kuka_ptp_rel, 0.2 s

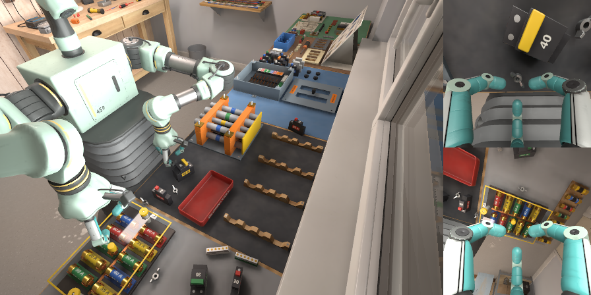R joints 130 56 -119 104 -103 109 -73, 451 -336 1011, 0 0 -100, -16 -99 0, 42, tips 0 -29 133, 25 14 132, -25 14 133. L joints 82 17 -99 134 -137 105 24, 295 35 791, 0 0 -100, 50 -87 0, 42, tips 0 29 132, 25 -14 133, -25 -14 132. Torso joints 280. Base. Camera 814 -429 1492, -36 61 -70, 88 48 -4

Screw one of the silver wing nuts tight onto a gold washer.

R: GRIP(41.4)
L: PTP_REL {A1 -1.96, A2 0.01, A3 -2.13, A4 -1.33, A5 -2.49, A6 -1.39, A7 -0.03}
